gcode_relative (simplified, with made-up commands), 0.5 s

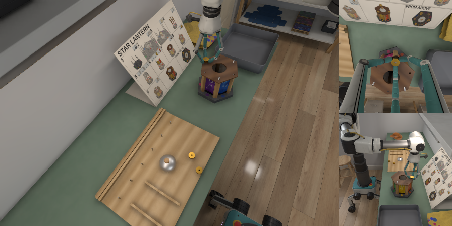R 524 -515 151, 0 0 -100, -44 -90 0, 20, tips 0 -17 199, 14 8 200, -13 8 199. Base. Camera 312 67 706, 33 -41 -85, -86 -51 -8

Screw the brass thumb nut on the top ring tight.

G91 G1 X0.4 Y-0.5 Z0.0 A-0.2 B0.3 C-50.2 S4.5
M100 (middle) -0.1 -1.0 0.2
